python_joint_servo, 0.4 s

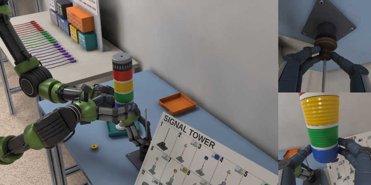R joints 25 4 121 84 -90 38, 596 -234 341, 93 36 -9, 36 -93 1, 49, tips 0 -33 145, 12 34 146, -12 34 146. L joints -35 25 77 -44 -77 -71, 664 -89 90, 48 -27 -83, 49 87 0, 18, tips 0 20 144, 12 -17 146, -12 -14 146. Torso joints 667. Base. Camera 653 -1173 923, -1 87 -50, 100 -1 -3
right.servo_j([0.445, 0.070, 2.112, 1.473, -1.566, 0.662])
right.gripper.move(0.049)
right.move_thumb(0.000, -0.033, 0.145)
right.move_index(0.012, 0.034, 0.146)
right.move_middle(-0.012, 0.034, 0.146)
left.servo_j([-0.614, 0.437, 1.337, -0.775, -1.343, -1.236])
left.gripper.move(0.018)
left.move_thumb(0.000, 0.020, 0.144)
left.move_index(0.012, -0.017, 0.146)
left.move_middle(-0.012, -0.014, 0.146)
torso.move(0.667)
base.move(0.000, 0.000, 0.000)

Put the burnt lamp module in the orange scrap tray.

right.servo_j([0.445, 0.070, 2.114, 1.474, -1.566, 0.662])
right.gripper.move(0.035)
right.move_thumb(0.000, -0.009, 0.139)
right.move_index(0.012, 0.011, 0.140)
right.move_middle(-0.012, 0.010, 0.139)
left.servo_j([-0.615, 0.484, 1.513, -0.753, -1.506, -1.390])
left.gripper.move(0.003)
left.move_thumb(0.000, 0.011, 0.142)
left.move_index(0.012, -0.013, 0.145)
left.move_middle(-0.012, -0.005, 0.143)
